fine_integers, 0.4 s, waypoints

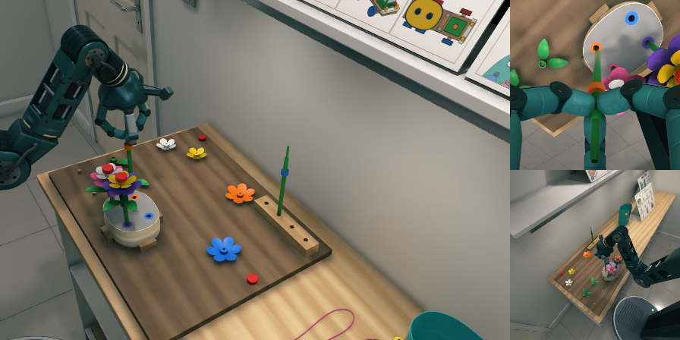R 428 -8 1040, 2 -1 -100, -93 -35 -1, 5, tips 0 -9 135, 10 6 136, -11 6 136. Base. Camera 119 -850 1634, 49 62 -61, 82 -58 7
42766,-796,103965,-25841,17830,-299,521,0,-945,13542,962,555,13577,-1053,608,13564,0,0,0

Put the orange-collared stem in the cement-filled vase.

42720,-812,102476,-25830,17835,-308,0,0,-526,13381,-433,58,12386,349,7,12468,-1,0,-1
